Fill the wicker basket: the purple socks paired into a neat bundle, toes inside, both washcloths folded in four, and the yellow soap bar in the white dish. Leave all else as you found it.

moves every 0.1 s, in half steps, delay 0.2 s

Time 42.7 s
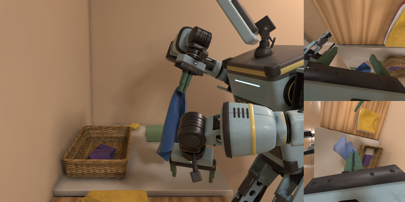C513 R528543482471593477418463457004e532509568 L534599422513587548403500526100e601539379

hold
hold
hold
R498504505509470507500 L503500501500498504500
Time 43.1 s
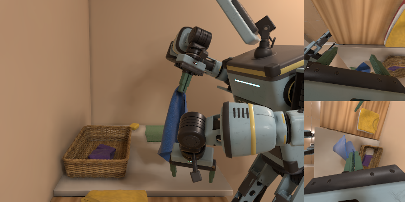C513 R528543482471593477418463457004e532509568 L534599422513587548403500526100e601539379

R498508510520440515500 L503498501500496511500
R498510512521430519500 L501498502499496513500
R498512510523426518500 L501498502497498514500
R498512510525426518500 L501498502498498512500
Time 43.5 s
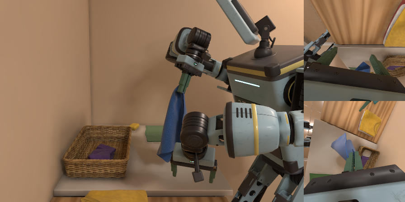C513 R528544483471593477431463437004e531509569 L534598422509587549403497525100e603539378

R499516513522430517500 L501498502498496512500
R498538527520446511500 L502498506495498509500
R498562542518462506500 L502498510493498505500
R497578554515476500500 L498500516490500502500
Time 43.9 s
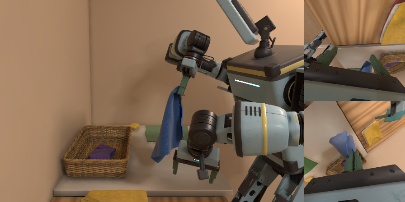C513 R528547485471593477479470407004e531512572 L535598422500588547403488523100e608539376

R495584559512486497500 L498502520489500500500
R496586563512492493500e494542557 L498502531487500499500
R498584566511494489500e499540555 L499502539487500499500e472484512
R494582568511498489500 L500500546487500499500
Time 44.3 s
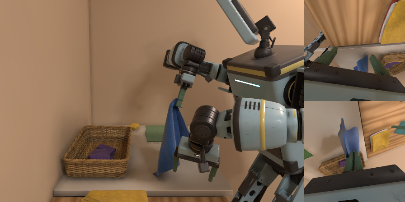C513 R527563496474595482499481402004e528520581 L535598425498591541404487523100e607537376

R491578571511500489500 L502500549487500499500
R488576573511500489500 L507502556488500498500
R482574575511500489500 L509500561490500498500
R480574576511500491500 L512500564491500499500
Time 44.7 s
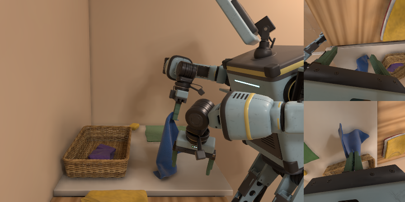C513 R526581511482598489500489401004e529530594 L535598435498595531403490524100e601534379

R478570577510500493500 L514502564491500499500
R477566579510500493500 L516502567491500499500
R473560584510500493500e525518554 L517500575491502499500
R469552585509500496500e527510554 L518500582493502499500
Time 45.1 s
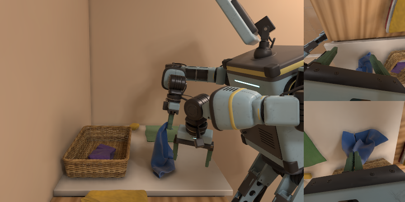C513 R522597528489599496500496400004e532538606 L537599449499597524403493524100e593533384

R464546589507502497500 L520500587496500500500
R463544592507502497500 L523500588496500500500e449484553
R462540590507500497500 L523498588494500501500
R462540590507500497500 L523500590495500498500
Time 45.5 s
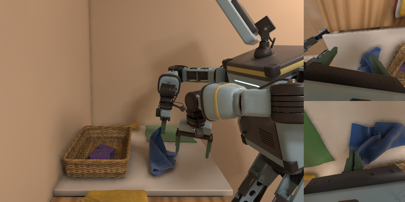C513 R515609547493600502499502400004e539542619 L541599466499598519403495525100e582531393

R465540585507500497500 L523502584495500498500
R477524553 L513500551
R493506518503500501500
L502500499
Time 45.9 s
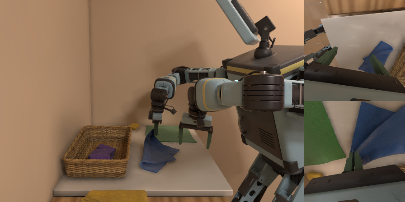C513 R507618566496600506499506400004e545545628 L545599486500599514403496525100e570528408

hold
L500500500
hold
L498500501
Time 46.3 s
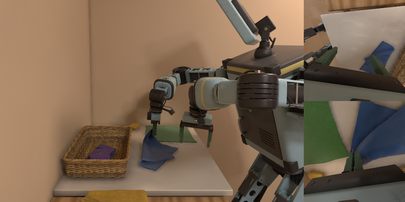C513 R506619568495600507499507400004e546545629 L546599488500599514403496525100e569528409

L498500501
L499500503
hold
hold
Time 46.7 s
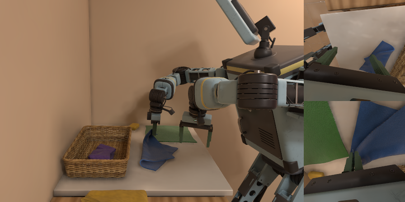C513 R506619569496600507499507400004e546545629 L546599488500599514403496525100e569528409

hold
R499500503498500496500 L494508531498530510493
R496500506495500493500 L487518562495560519485
R493500509493500494500 L486524578494570522500
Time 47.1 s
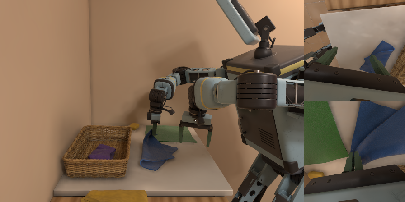C513 R506619568496600507499507400004e546545629 L546599489499599514404495528100e569528410

R494500507493500494500 L486524578495570519493e468504577
R496500506493500494500 L485522576495570519500
R496500506495500493500 L484520574494570522493
R494500507495500493500 L487522575496570521500
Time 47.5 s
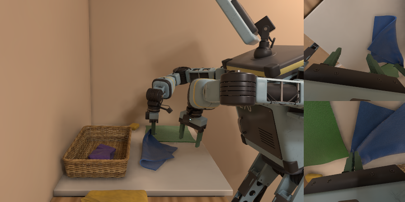C513 R505619570501600502499502400004e547545630 L542604506491599512433485573078e562530424

R496498506492500492500 L487522575496570521492
R497500508492500492500 L487522577496570521500
R494500507493500494500 L487520577496568521493e492506567
R494500507493502494500 L486520578496568521500
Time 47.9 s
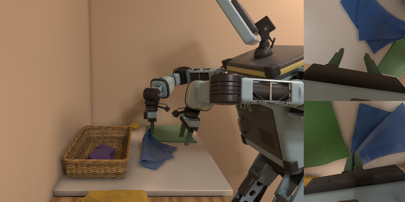C513 R504619572506600497499497400004e548545631 L539609522483597515483482597063e558532440

R496498506492500492500 L486520578497570523492
R494498507492500492500 L487520577497570523500
R496500506493500494500 L490520572495564519500
L493512544497540512500e503532527
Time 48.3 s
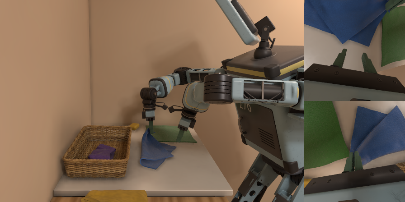C513 R503619573511599492499492400004e548546631 L536613539477595523537487592048e556535454

R501500502497500499500 L497502514e502552495
R499500498 Le503562481
Le506564482
L500500500e508564488
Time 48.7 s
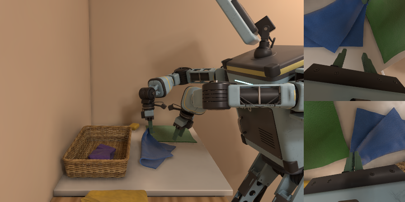C513 R503619574513598489498489401004e549546632 L535615547476594526559493580048e557542460

Le512564493
L501500502501500502500e515564496
L498502510500510504492e515554504
R497500503497500497500 L493512540498536510500e511526530
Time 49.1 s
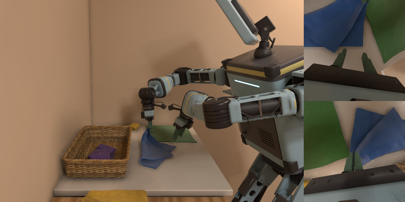C513 R503619574513598489498489401004e549546631 L535615547476594526559493581048e559556458

R496498506493500494500 L490516559496550515500
R498500505 L493510540498532512500
L498504512500510504500
hold
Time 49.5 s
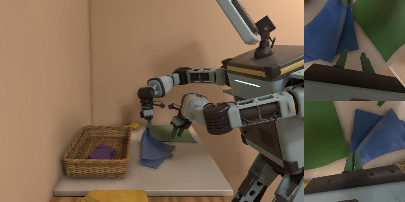C513 R502619575516598486498486401004e549546631 L533618556476592530577499563040e561563463

L502498499
hold
hold
hold
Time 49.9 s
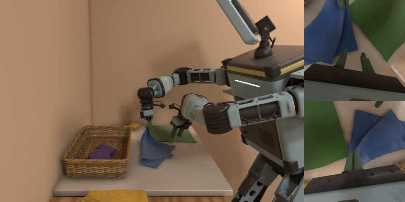C513 R502619574516598486498486401004e549546631 L533618556476592531578500562040e561563464

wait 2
L497508503503500501500
L487528516507500506500
L480546524510500509500
L481550526512500508500
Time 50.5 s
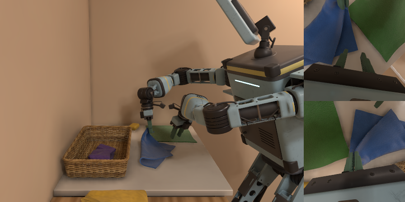C513 R502619574516598486498486401004e549546632 L533618556476592531578500562040e561563464

L485546520509500505500
L492538512
L497530503501500502500
L499518503
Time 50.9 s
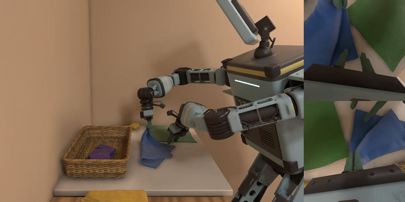C513 R502619574516598486498486401004e549546632 L529629561471588538578499562040e564569467

L499508503501500502490
L499506503500500500490
L499504503500500500490
L501504502500500500490
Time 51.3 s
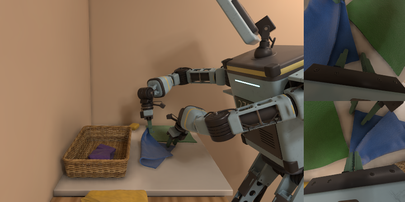C513 R502619574516598486498486401004e549546632 L528633562470587538578500562039e565571468

L501504502501500497490
L501504502501500497490
L500506500500500500491
L502506499500500500495
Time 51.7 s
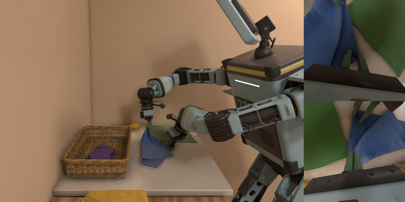C513 R502619574516598486498487401004e549546632 L528633562470587538578500562019e565571468

L500504500499500498495
hold
hold
hold
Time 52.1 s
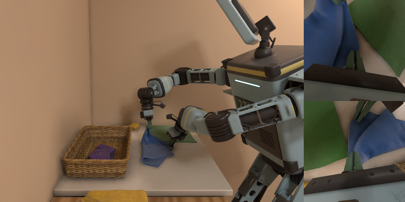C513 R502619574516598486498487401004e549546632 L528633562470587538578500562004e565571468

hold
L503506501500500500490
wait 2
L500504500
hold
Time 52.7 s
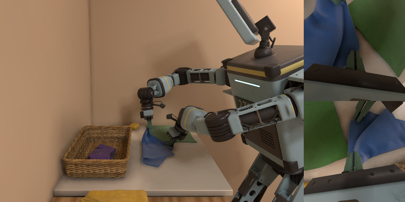C513 R502619574516598486498486401004e549546632 L528633562469587538578500562004e565571468

R498494501500504500500 L501498493499502498500
R498470501502516499500 L499466468495510498500
R496446500506528498500 L496434441490518498500
R496436500506532499500e502470506 L497418427488520498500
R497436499508534499500 L496416425488522498500
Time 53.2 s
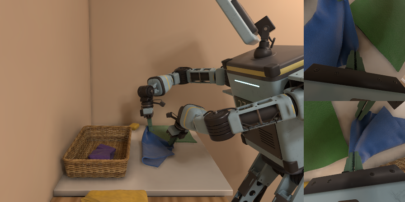C513 R502614575515598486490488401004e549545632 L528628558472588538581501558004e564570465

R497438499507536497500 L495416428488524497500
R494438496507540497500 L493420429488524497500
R493436488508548499500 L484422428486526497500
R491436480511556500500 L474424429483530496500
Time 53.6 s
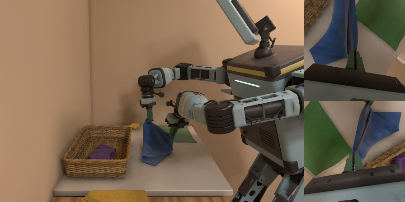C513 R501601574513598488464493407004e550539633 L527609542479592534590504544003e559558451

R490438476511562500500 L467426427481532497500
R486438473511568500500e482468477 L462430427481534497500
R486438473513570499500 L461430425481534495500
R487438471513570499500 L459428424481534495500
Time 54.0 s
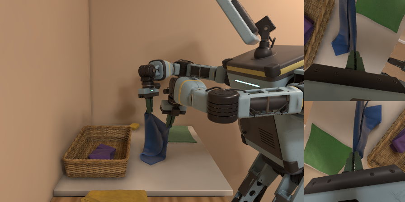C513 R500587569509599489429499430004e548535631 L521592527487595528597507522003e558546442

R488438468513572501500 L459430424480534498500
R488440466512572502500 L456432423480534498500
R486446462512574502500 L450436419479534496500
R486450456512578502500e478460453 L445440417477534497500
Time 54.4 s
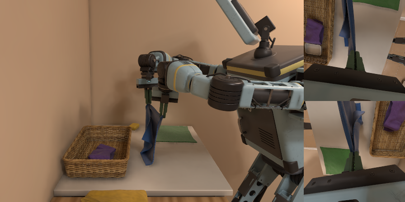C513 R498573561505600493403504476004e543528625 L512576511495598518600506495003e558535439

R486456452512580503500 L444448415478532499500
R492468456511574504500 L455460419480528498500
R519504472508552503500 L490498441482520499500
R547538493507528501500 L528536464487510501500
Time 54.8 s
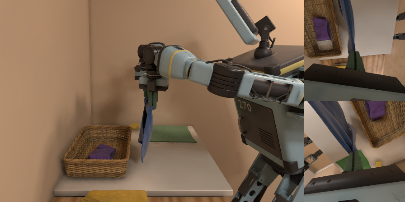C513 R495562550501600497406502533004e538520615 L501563495500600507595502470003e558525442

R564564507504512500500 L557564480
R573576512504504498500 L571574487
R576582515e514528533 L574582490
R579584516e514522529 L575582492
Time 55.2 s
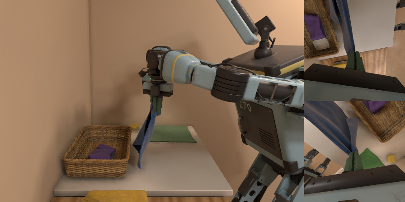C513 R506571546500600498414501551004e538521615 L509571491500600502593501462003e559527435

R579584516e513526525 L577584491
R579582516 L577584491
R579584516 L577584491
R576584515 L577584491
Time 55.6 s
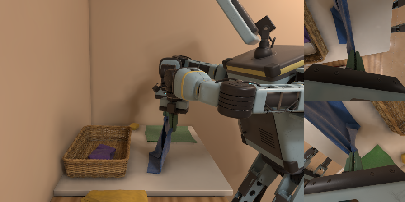C513 R522588547500600498414501551004e541527622 L526588492500600502593501462003e561536424

R579584516 L577584491
R572576515 L570576492
R545546513 L541546489
R516518513 L514518487
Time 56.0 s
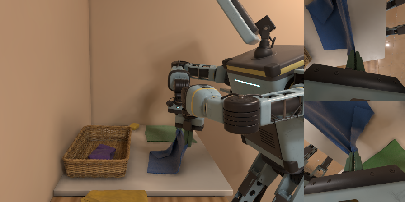C513 R539605548500600498414501551004e542535624 L542605493500600502593501462003e564546419

hold
hold
hold
hold
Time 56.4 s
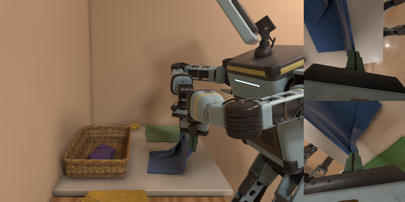C513 R542609548500600497414501551004e542538624 L546609493500600503593501462003e565549418

hold
R473470509506524499500 L469470489
R445434504506550499500e496462495 L441436490
R434418502506560498500e494454487 L430420493
R432420499506560498500e493458483 L430420493
R431418497504560498500 L429418496
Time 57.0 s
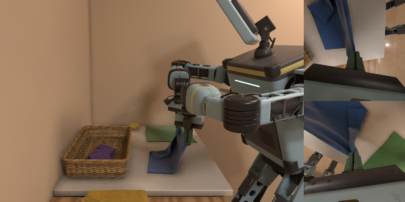C513 R535599547500600498429501570004e542535624 L538600492501600502593500463003e564545419

R431420497502562499500 L429422496
R429422498502562499500 L427424497498500501500
R429422496503560501500 L425424497
R427424497501562502500 L424424496
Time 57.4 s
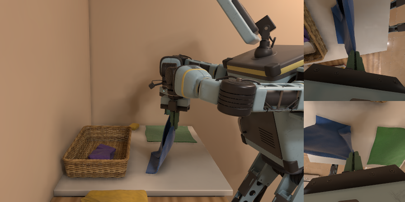C513 R520581547501600499468501595004e541526621 L523582492501600500593499463003e561535425

R427424497500562500500 L426424495
R429426498500560500500e488462462 L429428496
R433430496501556502500e490462461 L431432497
R455456497501536502500e494476470 L456456499
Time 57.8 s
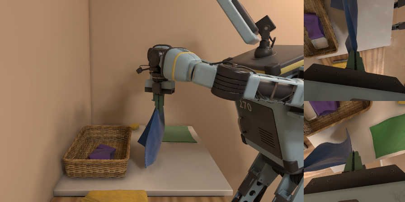C513 R504565546501600500514500599004e539520615 L507565490501600500593499463003e559526435

R482482499501514502500 L483482501
R498500501
L500500500
hold
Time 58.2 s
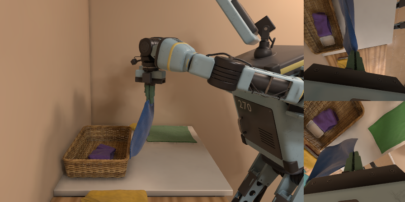C513 R496557546500600500535500593004e537514609 L499557490501600500593499463003e558520446

hold
hold
hold
hold
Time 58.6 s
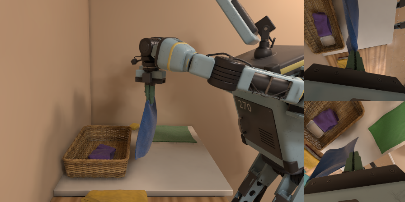C513 R496557546500600500535500594004e537514609 L499557490501600500593500463003e559520445

hold
hold
hold
hold
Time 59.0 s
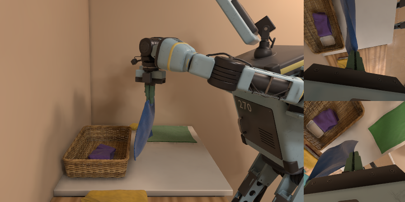C513 R496557546500600500535500594004e537514609 L499557490501600500593500463003e559520445

hold
R500500500500502500500
hold
hold
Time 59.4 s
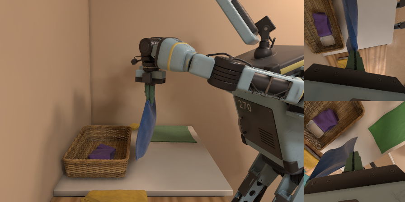C513 R496557546500600500535500594004e537514609 L499557490501600500593500463003e559520445

hold
hold
hold
hold
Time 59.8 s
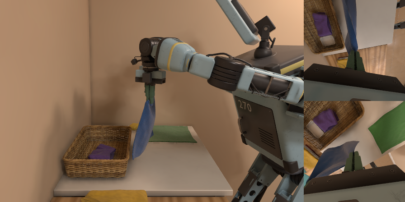C513 R496557546500600500536500593004e537514609 L499557490501600500593500463003e559520445

hold
hold
hold
hold
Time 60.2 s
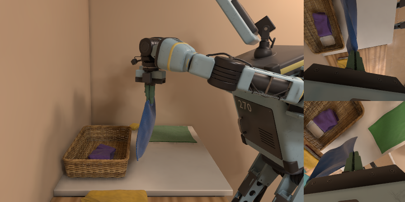C513 R496557546500600500536500593004e537514609 L499557490501600500593500463003e559520445

hold
hold
hold
hold
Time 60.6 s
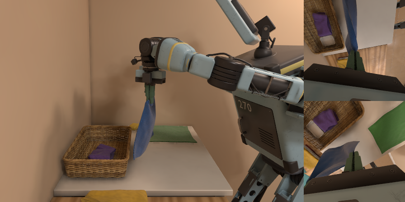C513 R496557546500600500536500593004e537514609 L499557490501600500593500463003e559520445

hold
hold
hold
hold
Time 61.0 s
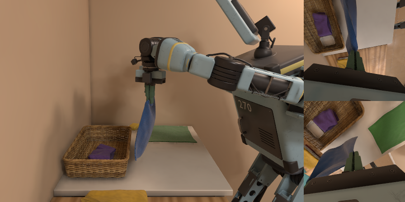C513 R496557546500600500536500593004e537514609 L499557490501600500593500463003e559520445

hold
hold
hold
R526536504 L525536498
